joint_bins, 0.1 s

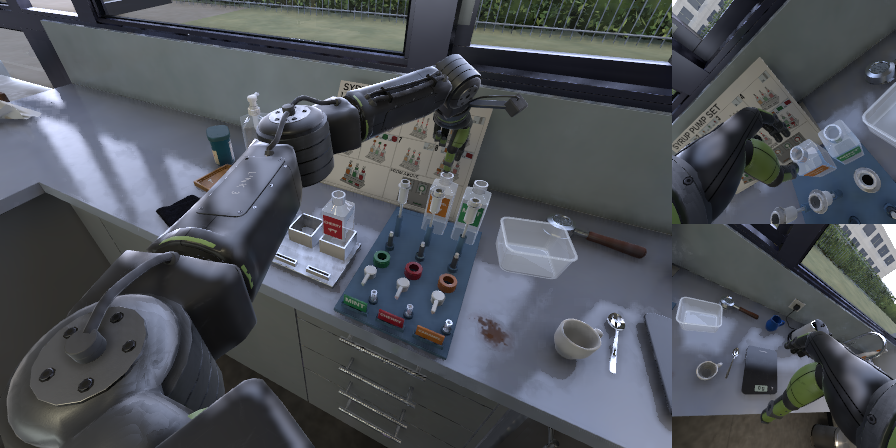R joints 98 23 -61 80 -120 100 -132, 584 -108 372, 0 0 -100, 100 0 0, 96, tips 15 -12 123, 21 106 124, 4 106 125, -13 107 122, -28 104 102. L joints 92 37 -84 50 65 -66 36, 701 375 204, 0 0 -100, -94 -35 0, 42, tips 15 -18 124, 24 -76 126, 6 -75 125, -10 -40 66, -21 -39 60. Torso joints 451. Base. Head 48 41. Camera 81 64 578, 50 56 -66, 74 -67 0

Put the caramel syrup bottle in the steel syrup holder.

128 128 128 128 128 128 128 255 128 128 128 128 128 128 128 128 128 128 128 128 128 128 128 127 128 128 129 127 129 129 112 128 128 128 128 128 128 128 128 128 128 128 128 128 128 128 128 128 128 128 128 128
